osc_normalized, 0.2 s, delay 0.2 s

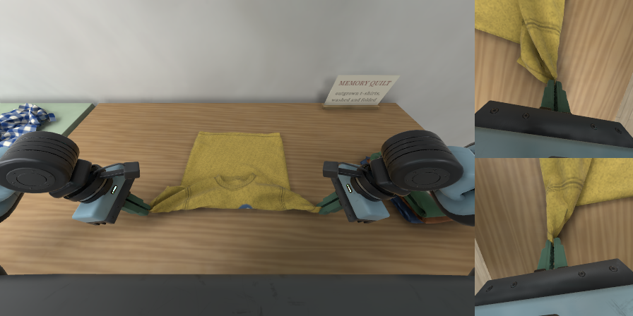R 360 -218 834, 0 25 -97, 100 0 1, 4. L 355 236 836, 0 -27 -96, -100 0 0, 3. Base. Head 0 52. Camera 213 0 1226, 62 0 -79, 0 -100 0

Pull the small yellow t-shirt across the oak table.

[0.002, -0.005, -0.027, -0.040, 0.003, 0.000, 1.00, -0.001, 0.001, -0.027, 0.053, 0.004, 0.000, 0.89, 0.000, 0.000, 0.000, 0.000, 0.000]
